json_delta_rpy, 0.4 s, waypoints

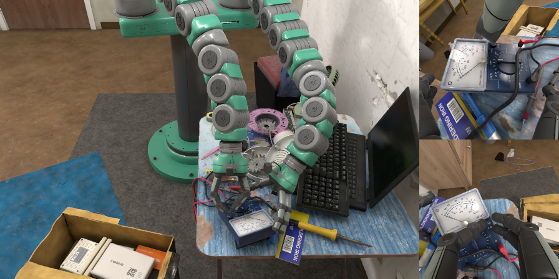R 915 -14 94, 55 -12 -82, -21 -98 0, 7, tips 0 -12 143, 12 12 145, -12 12 145. L 914 75 54, 32 -63 -71, -95 -17 -28, 126, tips 0 95 132, 12 -93 134, -12 -93 134. Camera 1451 -161 808, -75 13 -65, 18 98 -1

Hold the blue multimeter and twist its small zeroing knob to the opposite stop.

{"right": {"position": {"x": 0.7, "y": -0.3, "z": -2.5}, "rotation": {"roll": 0.5, "pitch": -0.9, "yaw": -2.0}, "grip": 0.10, "thumb": {"thumb_x": 0.0, "thumb_y": -3.7, "thumb_z": 2.1}, "index": {"index_x": 0.0, "index_y": 2.3, "index_z": 1.2}, "middle": {"middle_x": 0.0, "middle_y": 2.3, "middle_z": 1.2}}, "left": {"position": {"x": 1.6, "y": -2.1, "z": -4.1}, "rotation": {"roll": -0.1, "pitch": -0.2, "yaw": 0.2}, "index": {"index_x": 0.0, "index_y": -1.2, "index_z": -1.0}, "middle": {"middle_x": 0.0, "middle_y": -1.2, "middle_z": -1.0}}}
